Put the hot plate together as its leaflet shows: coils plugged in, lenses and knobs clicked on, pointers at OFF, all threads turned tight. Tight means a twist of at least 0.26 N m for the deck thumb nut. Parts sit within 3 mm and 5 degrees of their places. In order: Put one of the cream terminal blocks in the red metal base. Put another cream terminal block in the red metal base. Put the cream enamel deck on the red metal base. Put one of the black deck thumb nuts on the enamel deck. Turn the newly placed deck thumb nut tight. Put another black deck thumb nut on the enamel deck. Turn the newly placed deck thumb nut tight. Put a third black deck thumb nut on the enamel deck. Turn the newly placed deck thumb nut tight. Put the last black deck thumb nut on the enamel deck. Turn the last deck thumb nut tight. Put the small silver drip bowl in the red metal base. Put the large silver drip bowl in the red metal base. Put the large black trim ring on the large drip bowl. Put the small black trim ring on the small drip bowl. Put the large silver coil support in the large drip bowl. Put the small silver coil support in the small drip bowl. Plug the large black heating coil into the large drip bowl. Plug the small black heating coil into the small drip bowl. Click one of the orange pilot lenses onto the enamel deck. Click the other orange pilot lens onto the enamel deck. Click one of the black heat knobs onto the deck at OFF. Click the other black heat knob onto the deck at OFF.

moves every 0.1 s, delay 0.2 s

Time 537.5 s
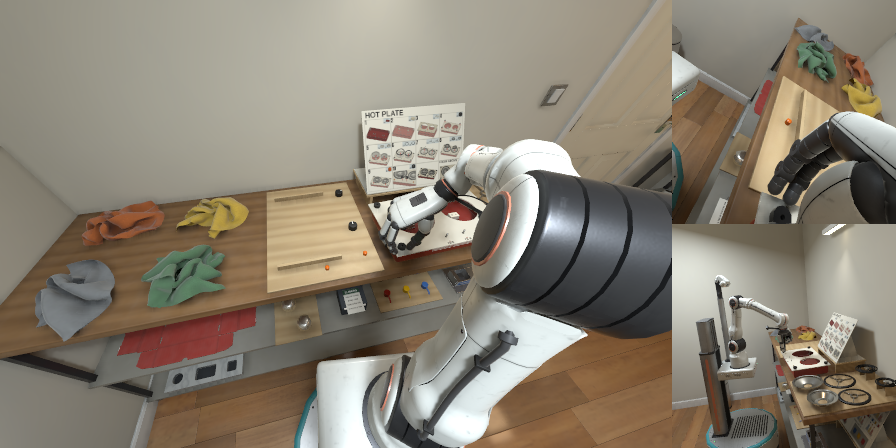C545 R551632356502600500400502495026t521542677i534589678m509590678r486558593l470556585e541532276 E495545

R503500539
R501501534m499494498
hold
Ri499494499
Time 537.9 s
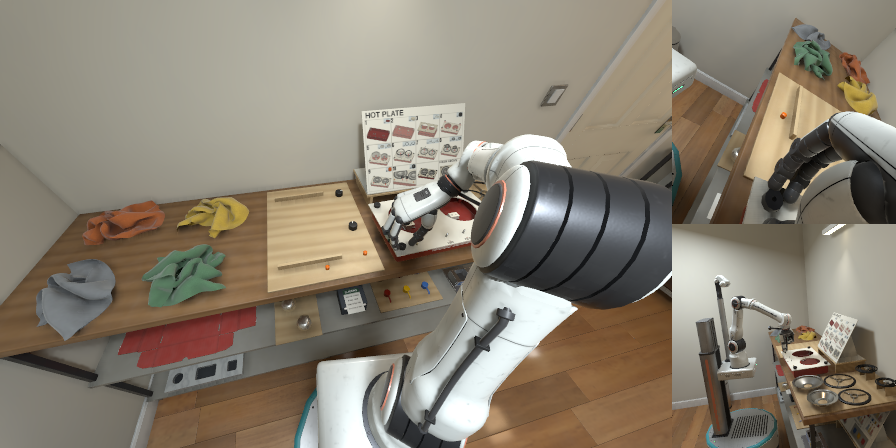C545 R553632365501600499400501495028t522543677i535595679m509591678r486558593l470556585e545533282 E495545

R501499500i499493498
R500499500i498492498
R493499496t499500500i498491498
R487499491
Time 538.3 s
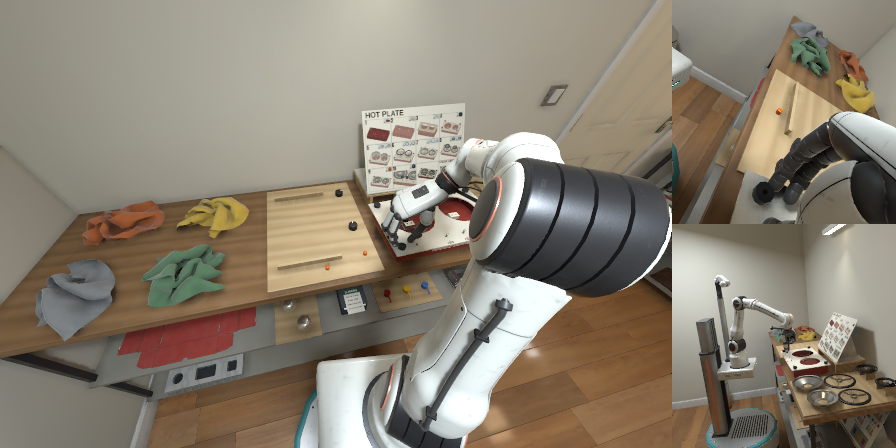C545 R553632367501600499400501496026t522544677i534593679m509590678r486558593l470556585e545534285 E495545

R490499479i499494499
R498500470i501501500
R505500484t503501500i501504501
R507501505t505504500i501500501m500498500
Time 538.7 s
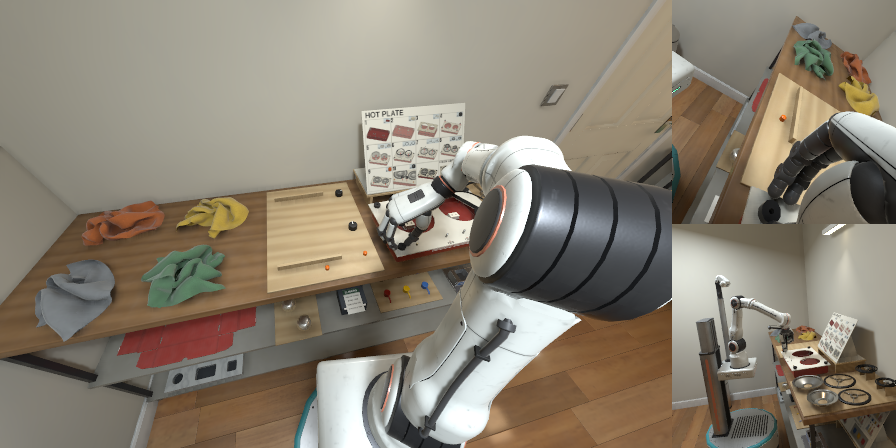C545 R550632359502600500400502495026t517540677i533585677m509590678r486558593l470556585e542532277 E495545

R506501511t501501500i500497501m500495500
Ri500495500
Rm500501500
Rt501515496i499493497m499494497r500500498l500500498
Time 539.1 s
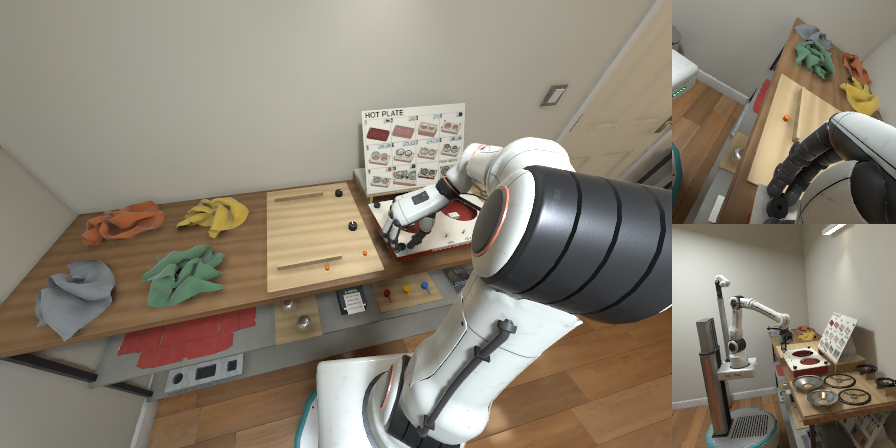C545 R551632361501600499400501495021t522543677i534585679m509587678r486558593l470556585e543533280 E495545

Rt503530490i498486495m499487494r500500496l500500496
Rt504539484i497481492m499481491r500500496l501500496
Rt503530488i497485494m499486493r500500496l501501496
R500499500500502500500t502528489m499486494r500500496l501501496
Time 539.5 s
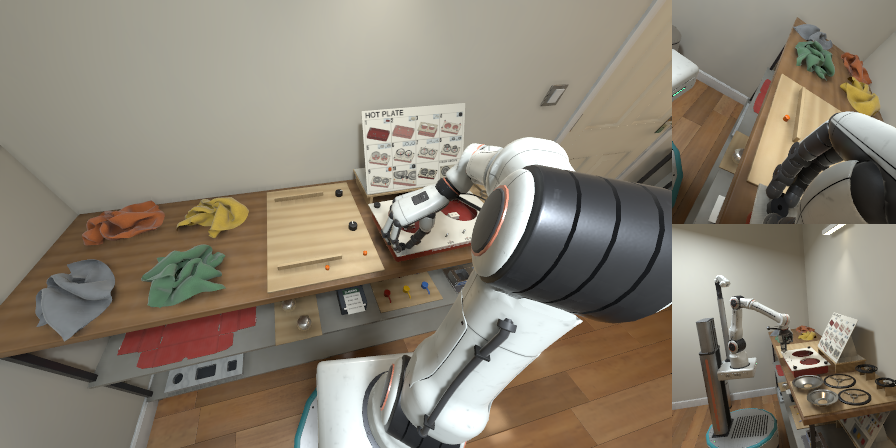C545 R552633361501600499400501496014t522549675i534583678m509585677r486557590l470556581e543533280 E495545

R500499500500510500500t503532487i496483493m500484493r500501496
R500499500500520500500t503535485i496481492m500483492r500501496l500501497
R500499500501524500500i496481493r500501496l500501497
R500498500501525500500i496482493m499482492r500501496l500501497
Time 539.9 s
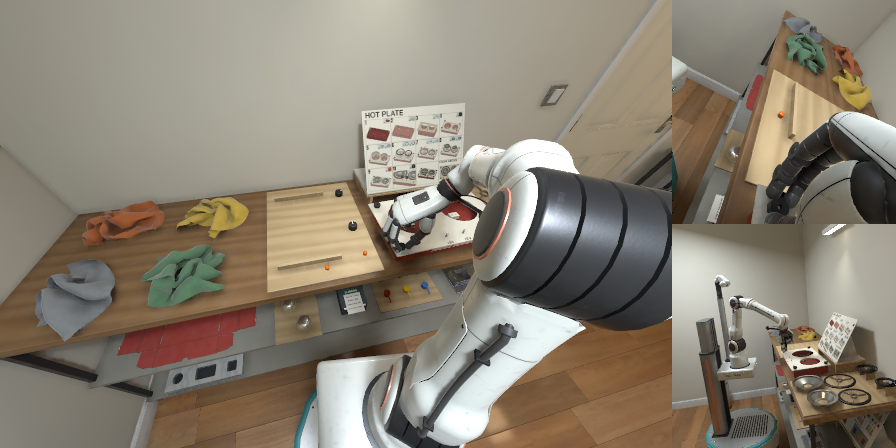C545 R552633361501600499400501507013t521549675i534582677m509585677r486558585l470557577e543533278 E495545

R500498500501525500500t508535486r499501497l500501497
R500499501502525499500
R500499502502525499500t511535485r499502498l500501499
R501498502501525499500
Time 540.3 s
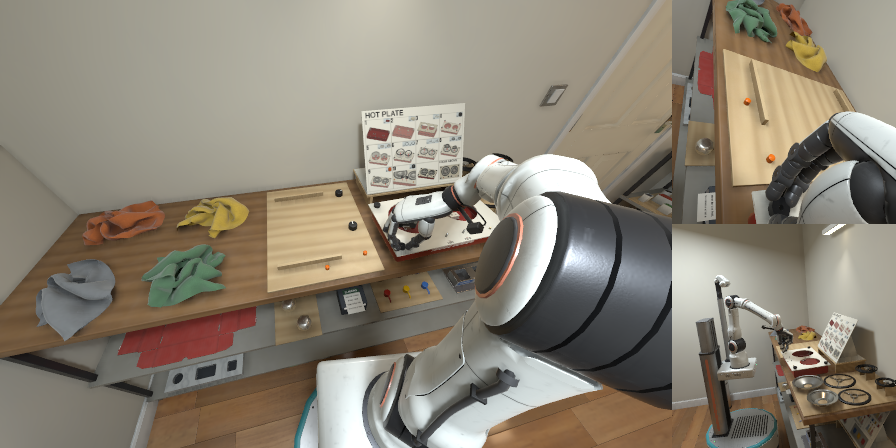C545 R551633360500600498410501543012t516550675i534580677m509586677r486559581l469559573e539531269 E495545

R501498503501526499500t516535485i497486494m498480490r500502499
R501499503501526499500
R502499503501526499500t519535486m498479490
R502498503501526499500t521535486i496488495
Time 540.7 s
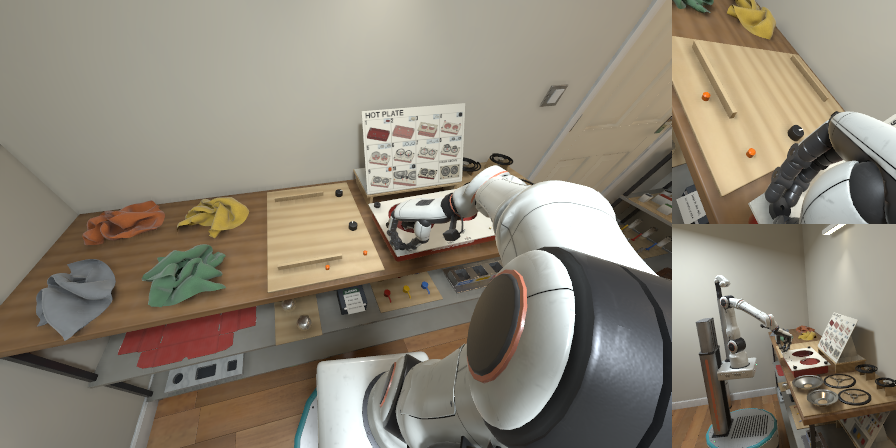C545 R551633360500600498432501574010t511551674i534578676m509587677r486561580l469559572e532531258 E495545

R503498503501526499500
R503498503502525499500t523535485
R504498503502516499500t525536485m499478490
R504498503501507499500t528536485
